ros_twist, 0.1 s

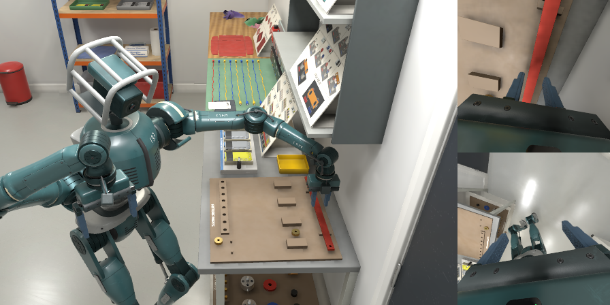R 348 -305 402, 0 0 -100, -30 -95 0, 110. L 583 442 61, 0 0 -100, 78 63 0, 38. Base. Camera 998 -727 1094, -48 67 -56, 81 59 1

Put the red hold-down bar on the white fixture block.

right_twist: {linear: {x: 0.000, y: 0.000, z: 0.000}, angular: {x: 0.00, y: 0.00, z: 0.00}}
right_gripper: {position: 0.110}
left_twist: {linear: {x: 0.002, y: 0.009, z: -0.044}, angular: {x: 0.00, y: 0.00, z: 0.00}}
left_gripper: {position: 0.038}
cmd_vel: {linear: {x: 0.000, y: 0.000}, angular: {z: 0.00}}
